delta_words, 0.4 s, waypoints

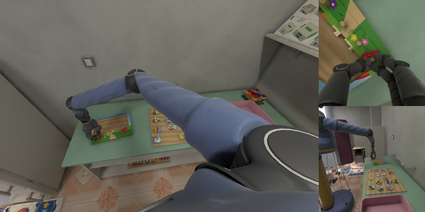R -500 867 523, 0 100 1, -41 1 -91, 0, tips 0 -14 176, 15 13 178, -15 4 175. Base. Head -31 45. Camera 902, 0 71 70, 100 0 0

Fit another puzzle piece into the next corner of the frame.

R right 1 down 1 tipleft 1 open 29t500483500i500516500m500519502 B500500500
